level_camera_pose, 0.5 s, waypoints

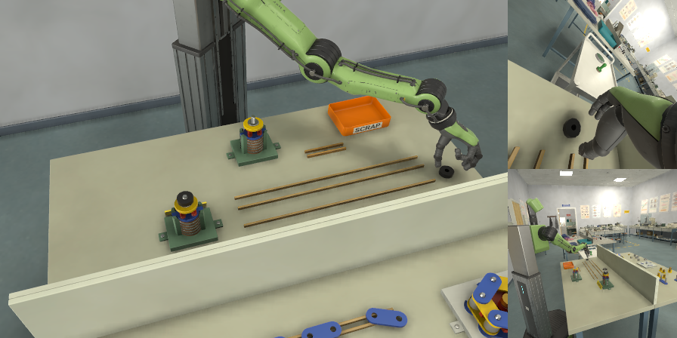R 519 891 871, -2 97 -24, 100 0 -7, 55, tips 15 10 125, 24 81 125, 6 80 125, -10 40 66. Base. Camera 1749, -1 72 69, 100 1 0
R630723468498597476600500493055t500500500i500500500m500500500r500500500 B500500500

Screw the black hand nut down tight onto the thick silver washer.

R630727470498597476600500493054t500502500
